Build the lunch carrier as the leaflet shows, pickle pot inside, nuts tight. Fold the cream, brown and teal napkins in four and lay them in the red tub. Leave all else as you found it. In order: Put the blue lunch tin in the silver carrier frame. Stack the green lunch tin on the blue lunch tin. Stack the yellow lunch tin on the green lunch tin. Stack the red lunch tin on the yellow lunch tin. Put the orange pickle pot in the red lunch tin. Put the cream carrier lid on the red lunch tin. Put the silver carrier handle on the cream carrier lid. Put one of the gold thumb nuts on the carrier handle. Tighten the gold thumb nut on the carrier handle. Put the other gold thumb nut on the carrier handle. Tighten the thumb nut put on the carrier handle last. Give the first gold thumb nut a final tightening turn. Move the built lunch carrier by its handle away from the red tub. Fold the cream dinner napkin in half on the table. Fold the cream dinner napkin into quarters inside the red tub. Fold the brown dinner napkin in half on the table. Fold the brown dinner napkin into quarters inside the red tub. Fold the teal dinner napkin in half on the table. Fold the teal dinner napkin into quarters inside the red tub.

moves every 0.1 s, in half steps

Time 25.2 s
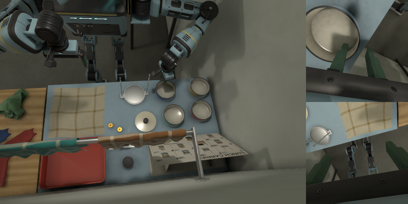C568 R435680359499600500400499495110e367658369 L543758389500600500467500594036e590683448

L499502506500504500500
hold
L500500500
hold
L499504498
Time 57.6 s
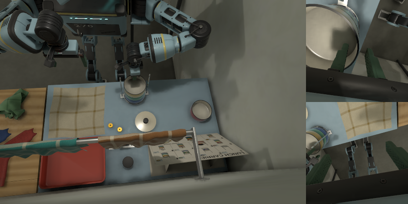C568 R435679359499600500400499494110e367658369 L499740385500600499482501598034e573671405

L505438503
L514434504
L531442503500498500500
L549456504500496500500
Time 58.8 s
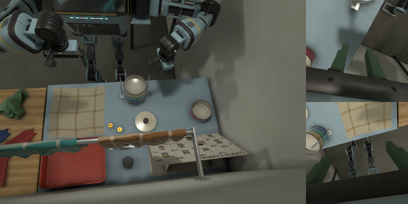C568 R435680359499600500400499494110e367658369 L538724383499600500468500595034e589676442

L575532463500478500500
L574532461499478498500
L574532461499478498500
L574534461500480500500
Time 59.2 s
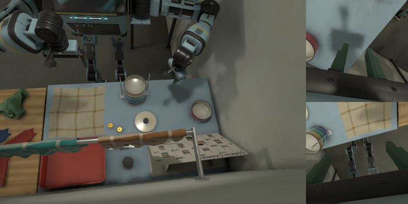C568 R435680359499600500400499495110e367658369 L554732375499600500453499588034e590679445

L574534458500480500500
L573534460499478498500
L570538462499480498500
L567544462499480498500
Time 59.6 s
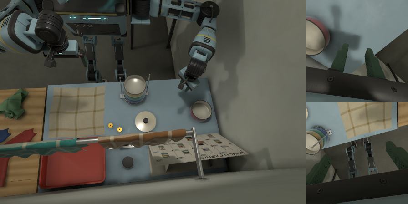C568 R435680359499600500400499495110e367658369 L571740367499600500439499580034e589680442

L564550462499482498500e496498470
L560554463500484500500e492496465
L554552465500484500500
L545552469499486498500
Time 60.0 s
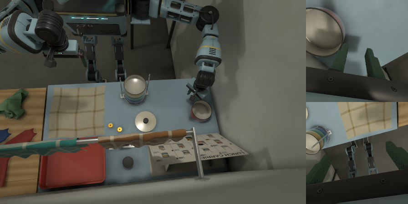C568 R435680359499600500400499494110e367658369 L584751359499600501429499571034e588680435

L535542477499490498500
L525528483500492500500
L512514490
L503504498
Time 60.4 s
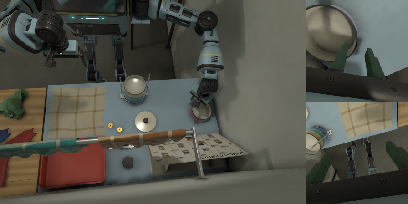C568 R435680359499600500400499494110e367658369 L590758355499600501425499566034e586681429

hold
hold
L500508500
L499516498499500498497
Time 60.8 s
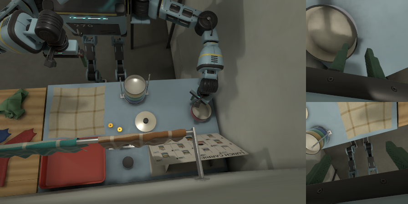C568 R435680359499600500400499494110e367658369 L590758355499600500425499566034e586681429

L499526498
L499534498
L500536497
L498534497
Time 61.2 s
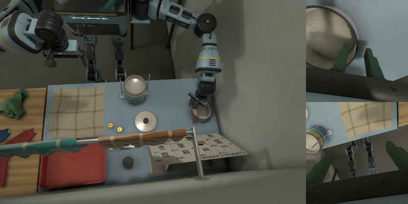C568 R435680359499600500400499495110e367658369 L590765354500600500425500567031e586683427

L499528498
L499520498
L500510500
hold
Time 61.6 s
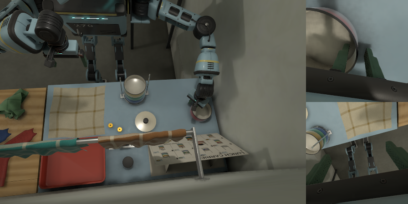C568 R435680359499600500400499495110e367658369 L589770354500600500425500567031e585685426

hold
L500500500499500498469
hold
L500500500500500500500
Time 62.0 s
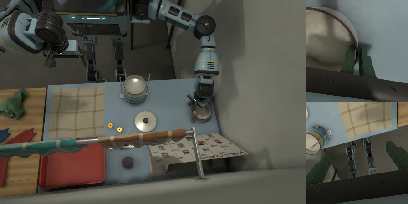C568 R435680359499600500400499495110e367658369 L589770354501600499425501567004e585685426

hold
hold
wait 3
L500488500
L500474500
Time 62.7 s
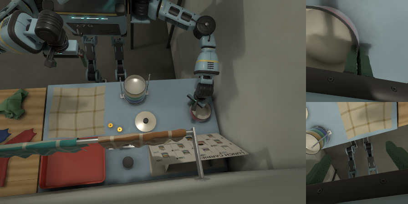C568 R435680359499600500400499495110e367658369 L589769354500600500425500567004e585685426

L496456501500502500500
L489444506e507478515
L480432511500506500500
L471426518500508500500
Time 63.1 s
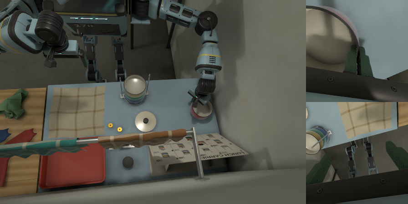C568 R435680359499600500400499495110e367659369 L587757355500600500427501568004e587681430

L463422524500512500500
L458422528500514500500
L454422529501514502500
L453422527501514502500
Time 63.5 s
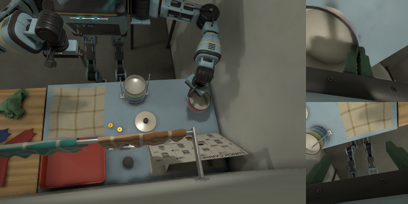C568 R435680359499600500400499494110e367658369 L578740361500600500434500575004e589679438

L451424529500514500500
L448426528500514500500
L442430526501514502500
L436436526501516502500
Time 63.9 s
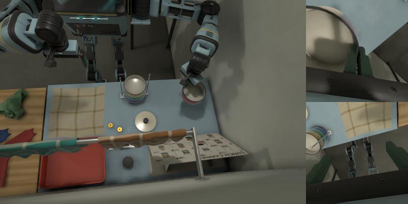C568 R435680359499600500400499495110e367658369 L567724367500600500442500581004e589677442

L430440525500518500500
L428442525500518500500e493478488
L428446525500516500500e495474484
L425448524500516500500e493474478
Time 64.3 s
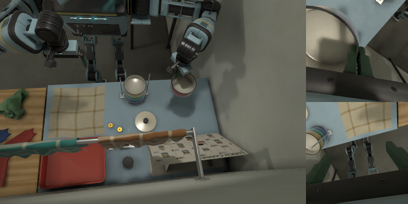C568 R435680359499600500400499495110e367658369 L551711373500600500453501588004e589673440

L421456522501516502500e490472472
L418464522501516502500
L414476520500516500500
L410486518500516500500
